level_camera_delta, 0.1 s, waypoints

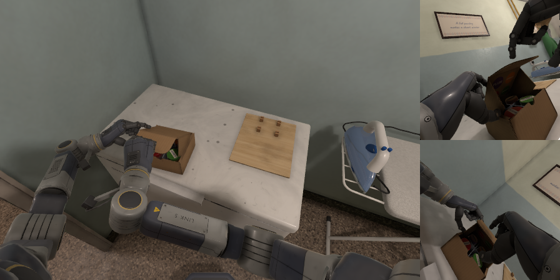R -199 479 360, 3 77 64, -25 -62 75, 40, tips 15 9 125, 15 84 126, 7 44 74, -10 40 66, -21 39 59. L -242 537 475, 81 54 25, -41 81 -41, 37, tips 17 -13 124, 15 -88 125, 7 -44 73, -10 -40 65, -22 -39 59. Base. Head 0 49. Camera 658, 0 76 65, 100 0 0

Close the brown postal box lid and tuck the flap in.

R501530503500500500501t501499500i500500500m500500500r500500500l500500500 L501503501500500500502t499503500i500503500m500500501r500500500l500500501 B500500500 E503495
